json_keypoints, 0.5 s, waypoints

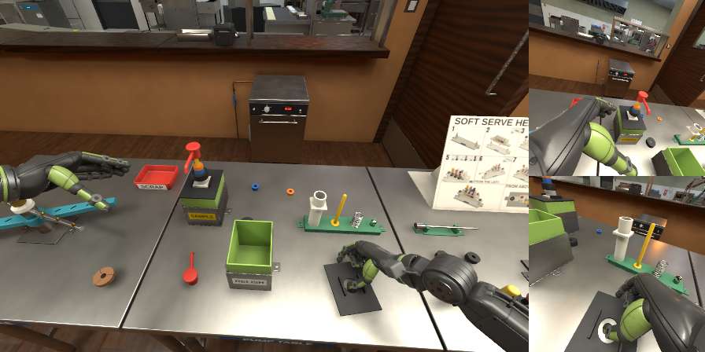R 391 -144 867, -16 44 -88, 95 31 -1, 35, tips 15 12 124, 15 81 126, 6 44 74, -10 40 66, -21 39 59. L 362 374 1116, 25 -73 -64, -94 -33 0, 96, tips 15 12 123, 21 -106 124, 4 -106 125, -13 -107 122, -28 -104 102. Base. Head 11 43. Camera 102 16 1435, 72 13 -68, 18 -98 0
{"right": {"points": [409.8, -197.2, 972.7, 365.2, -152.9, 867.0, 417.2, -135.9, 866.3], "thumb": [15.0, 12.5, 124.3], "index": [14.9, 80.8, 125.7], "middle": [5.8, 43.5, 73.8], "ring": [-9.7, 40.0, 66.4], "little": [-20.9, 39.0, 59.4]}, "left": {"points": [332.2, 461.3, 1192.5, 307.6, 355.1, 1115.8, 417.2, 393.1, 1115.8], "thumb": [15.0, 12.0, 123.1], "index": [21.1, -105.6, 124.2], "middle": [4.0, -106.2, 125.3], "ring": [-12.5, -106.9, 121.5], "little": [-28.1, -104.4, 102.2]}, "base": [0.0, 0.0, 0.000], "head": [0.184, 0.746]}

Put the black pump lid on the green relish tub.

{"right": {"points": [409.9, -199.1, 974.8, 369.2, -153.6, 868.9, 413.9, -139.0, 868.4], "thumb": [15.0, 17.5, 124.3], "index": [14.9, 75.8, 125.7], "middle": [5.8, 43.5, 74.6], "ring": [-9.8, 39.9, 65.7], "little": [-21.5, 39.0, 59.0]}, "left": {"points": [331.7, 461.3, 1191.3, 308.5, 354.4, 1115.1, 417.6, 393.9, 1114.8]}, "base": [0.3, 0.7, 0.000]}
